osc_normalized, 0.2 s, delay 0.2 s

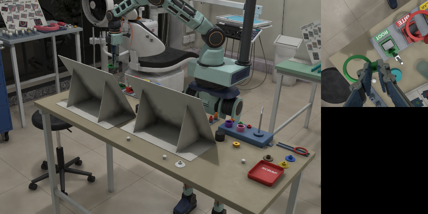R 236 -528 1007, 0 0 -100, 33 94 0, 14. Base. Camera 1661 1005 1676, -70 -58 -41, -65 76 3

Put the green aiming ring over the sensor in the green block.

[0.048, 0.061, 0.040, -0.009, -0.004, -0.478, 0.90, 0.000, 0.000, 0.000]
